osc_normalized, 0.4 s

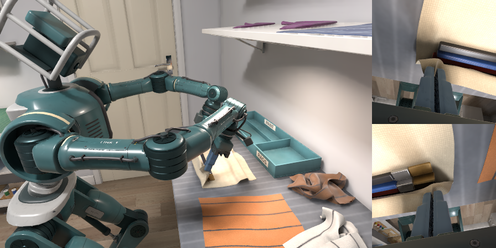R 474 -116 60, -41 1 -91, 0 -100 -1, 2. L 473 71 57, -41 -1 -91, 1 -100 0, 3. Base. Camera 345 -774 498, 9 92 -39, 99 -13 -7

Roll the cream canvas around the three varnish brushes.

[0.065, 0.002, -0.048, -0.010, 0.139, -0.003, 1.00, 0.065, 0.008, -0.047, -0.004, 0.144, 0.001, 0.90, 0.000, 0.000, 0.000]
